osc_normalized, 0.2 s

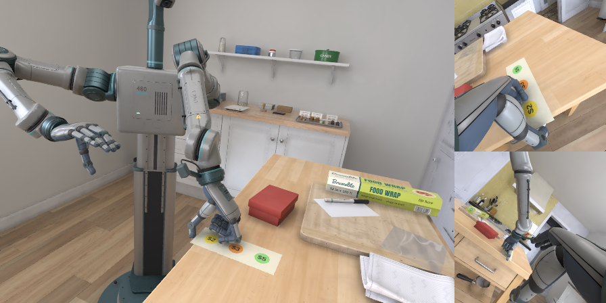R 498 -82 124, 37 60 -71, 37 61 71, 93, tips 15 -10 122, 21 103 119, 4 105 123, -13 105 119, -28 102 98. L 663 186 -6, 5 -28 -96, -47 -85 23, 34, tips 20 -4 119, 19 -68 99, 6 -36 87, -9 -32 78, -18 -32 70. Camera 1192 103 382, -94 17 -30, 15 98 10

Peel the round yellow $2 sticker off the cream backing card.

[0.000, 0.000, 0.000, 0.000, 0.000, 0.000, -1.00, 0.000, 0.000, 0.000, 0.000, 0.000, 0.000, 0.000, 0.000, 0.000, 0.000, 0.000, 0.000, 0.000, 0.000, 0.000, -0.009, -0.007, -0.003, 0.000, 0.000, 0.000, 0.20, 0.000, 0.000, 0.000, 0.000, 0.000, 0.000, 0.000, 0.000, 0.000, 0.000, 0.000, 0.000, 0.000, 0.000, 0.000]
